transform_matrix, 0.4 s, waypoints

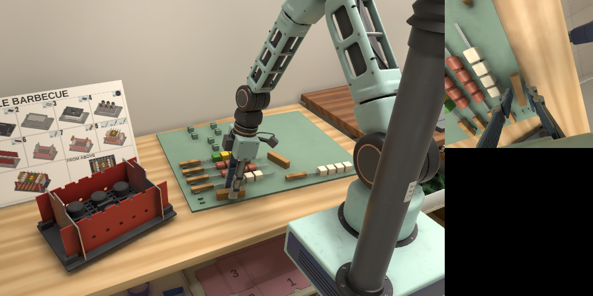R 434 113 884, 3 17 -98, -98 20 1, 34. Base. Camera -366 534 1575, 76 -37 -53, -43 -90 1
matrix: -0.195 -0.980 0.029 0.434 -0.965 0.197 0.172 0.113 -0.174 0.005 -0.985 0.884; gripper: 0.034
base: 0.000 0.000 0.000

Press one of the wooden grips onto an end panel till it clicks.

matrix: -0.195 -0.980 0.031 0.433 -0.965 0.198 0.171 0.114 -0.174 0.004 -0.985 0.880; gripper: 0.000
